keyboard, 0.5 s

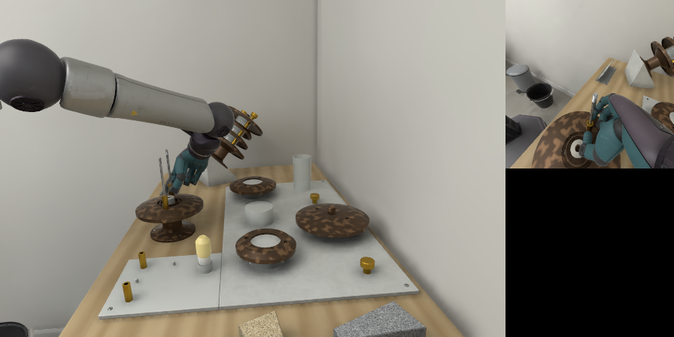R -219 287 798, -45 86 -22, -26 11 96, 13, tips 17 27 106, 17 67 107, 6 43 74, -10 41 65, -22 39 59. Base. Camera 1197, -1 28 96, 100 5 0

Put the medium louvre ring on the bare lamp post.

> r39 x1
